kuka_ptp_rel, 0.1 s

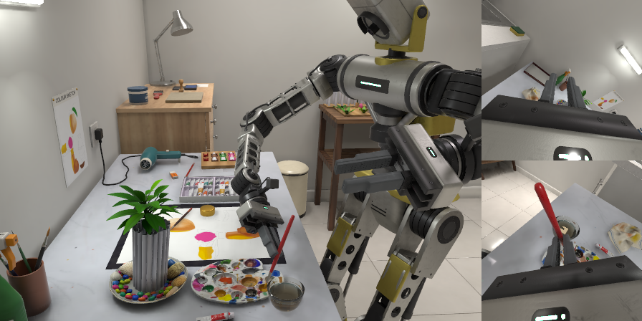R joints 55 22 -87 80 -66 27 83, 436 105 83, 4 88 -48, 86 21 47, 8. L joints 109 101 -111 117 -103 5 -143, 497 396 386, 96 -28 -10, -20 -86 47, 22. Torso joints 426. Base. Camera 812 762 572, -38 -86 -34, -91 40 0

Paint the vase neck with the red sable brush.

R: PTP_REL {A1 1.22, A2 1.10, A3 -0.41, A4 1.67, A5 -0.30, A6 -0.28, A7 1.73}
R: GRIP(0.2)
